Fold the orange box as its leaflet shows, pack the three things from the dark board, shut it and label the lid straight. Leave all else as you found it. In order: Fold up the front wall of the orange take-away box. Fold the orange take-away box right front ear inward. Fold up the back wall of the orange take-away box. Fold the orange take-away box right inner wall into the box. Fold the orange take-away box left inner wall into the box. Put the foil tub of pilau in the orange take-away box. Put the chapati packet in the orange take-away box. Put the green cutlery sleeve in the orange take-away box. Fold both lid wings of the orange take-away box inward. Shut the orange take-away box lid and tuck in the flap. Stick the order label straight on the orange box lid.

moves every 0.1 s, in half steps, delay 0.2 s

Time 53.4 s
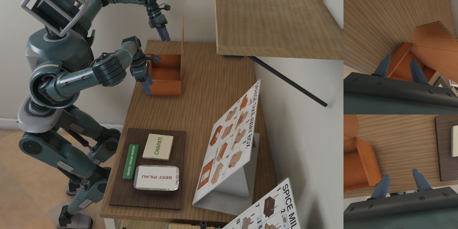C539 R478711545527596503497504400068e449643470 L495702649542586471548452427050e406668697

R510500384505500510533e431550402 L534456540450446501500
R510500392505500510500e434552418 L534458538454450502500
R506500432e464550452 L521474525472468501500
R503500476500500502500e497544482 L508492508
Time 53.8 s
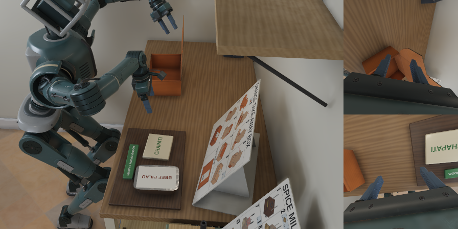C539 R480711520520598508497509400104e434653449 L503693657554574461570434472050e402669698

R502500498e514544495
Re516542497
Re514540499 L500500500500500500500
R500500500e514542501
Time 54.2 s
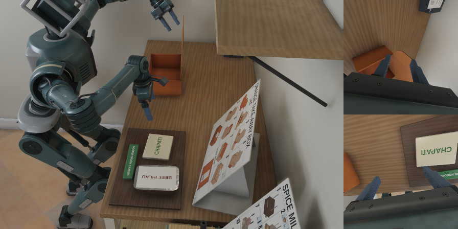C539 R481711517519598508497509400110e435663446 L504691658557572461571433479050e402670699

Re514540503
Re514538505
Re514542505
Re514540507
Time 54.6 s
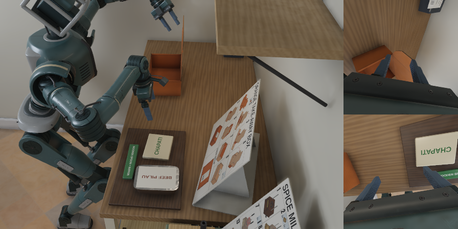C539 R480711517519598508497509400110e437670446 L504691658557572460571433479050e402670699

R503500480500500502500e498536496 L514496503494494500525
R505500436502500506500 L549484515480480501500
R509500398506500508500 L585478520474474501500
R510498384507498510500 L606484512484482499500
